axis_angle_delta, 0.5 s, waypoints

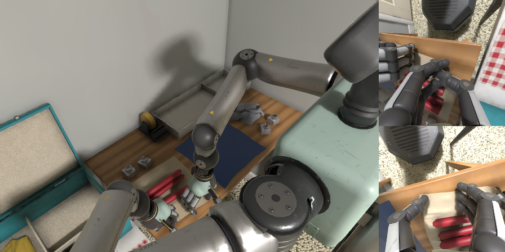R 349 122 20, 1 9 -100, 17 98 9, 58, tips 0 -37 144, 23 38 147, 0 39 147, -23 39 147. L 372 254 32, -1 -39 -92, 1 92 -39, 0, tips 0 -5 139, 23 5 141, 0 -17 149, -23 5 141. Base. Camera -5 495 886, 53 -50 -69, -70 -71 -3

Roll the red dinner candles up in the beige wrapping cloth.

right position: 0.2 -2.5 -0.3; rotation: 0.03 -0.04 1.00 2.9; gripper: 6.3; thumb: 0.0 -0.6 0.2; index: 0.0 0.0 0.0; middle: 0.0 0.0 0.0; ring: 0.0 0.0 0.0
left position: -0.1 -1.8 0.0; rotation: -1.00 -0.02 -0.02 2.0; thumb: 0.0 -1.3 -0.9; index: 0.0 -0.1 0.0; middle: 0.0 2.4 -0.9; ring: 0.0 0.1 -0.1
base: 0.0 0.0 0.0
